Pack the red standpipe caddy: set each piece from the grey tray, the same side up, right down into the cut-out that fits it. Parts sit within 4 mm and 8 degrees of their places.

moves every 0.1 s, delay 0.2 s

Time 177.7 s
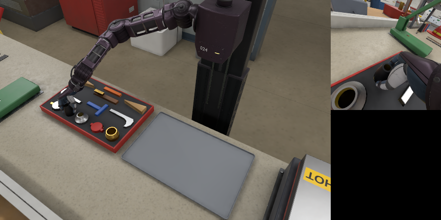C547 R389701437502593463400503503024t514512605i513559606m506538553r491536547l482535543e446642508

hold
hold
hold
Rt500506499i500495499
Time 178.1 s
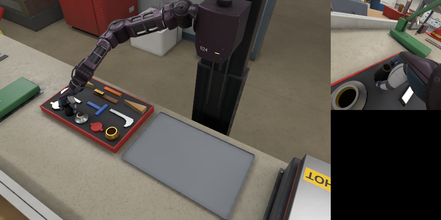C547 R389701436501593464400502504024t514512605i513559606m506538553r491536547l482535543e446643508

R501498500t501500500i500499500
R501495500t500498500i500502500
R501490500t500496500i500504500
R502482500t500490500i501514500m500499502r500500501l500500501
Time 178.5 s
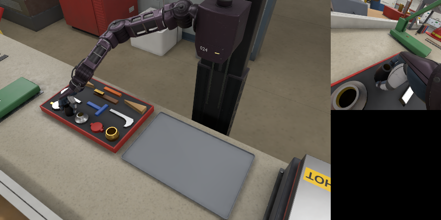C547 R389701436501593464400502504025t514511605i513560606m506538553r491536547l482535543e446643508

R503474501t499492500i500513500m500500505r500497503l501497503
R505463503t499498500i500508500m500500505r500499505l500499503
R510454505m500500505r500499503l500498505
R522454511m500499504r500500502
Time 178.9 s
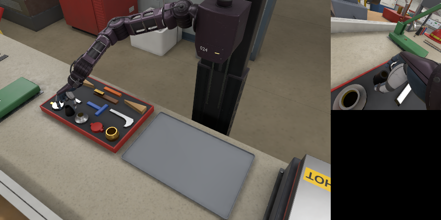C547 R390693436501593464400502504039t513503605i513573606m506537556r491534549l482534544e446640510

R534459516m500499504r500500502l501499503
R538467519
R537474519r500500502l501500501
R529482514r500500502l500500501
